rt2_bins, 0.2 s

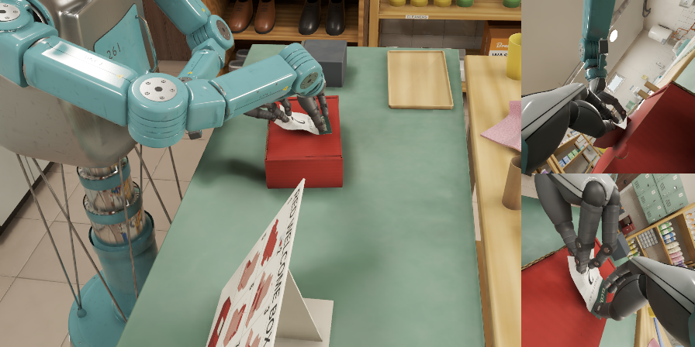R 534 36 952, 26 10 -96, -20 98 5, 31, tips 14 24 124, 21 70 125, 4 70 125. L 463 12 969, 81 13 -57, -58 13 -80, 0, tips 13 -42 123, 22 -46 124, 3 -49 125. Base. Camera 752 -1055 1690, -25 75 -62, 96 26 -7

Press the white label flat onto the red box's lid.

0 129 128 131 128 128 126 172 128 128 128 128 128 128 128 128 128 128 128 128 128 128 126 253 128 128 128 128 128 128 128 128 128 128 128 128
